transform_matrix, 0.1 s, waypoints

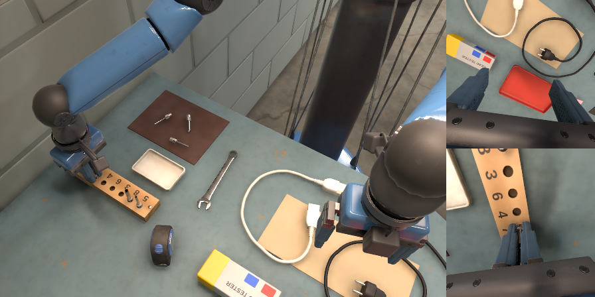R 442 -563 38, 0 0 -100, 94 -34 0, 9. L 562 -41 229, 0 0 -100, 0 100 0, 94. Base. Camera 799 -189 745, -57 -12 -82, -23 97 1
right matrix: 0.338 0.941 -0.004 0.442 0.941 -0.338 -0.004 -0.563 -0.005 -0.003 -1.000 0.038; gripper: 0.009
left matrix: -1.000 0.000 0.000 0.562 0.000 1.000 0.000 -0.041 0.000 0.000 -1.000 0.229; gripper: 0.094
base: 0.000 0.000 0.000

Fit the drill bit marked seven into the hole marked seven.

right matrix: 0.330 0.944 -0.001 0.443 0.944 -0.330 0.005 -0.564 0.004 -0.002 -1.000 0.037; gripper: 0.020
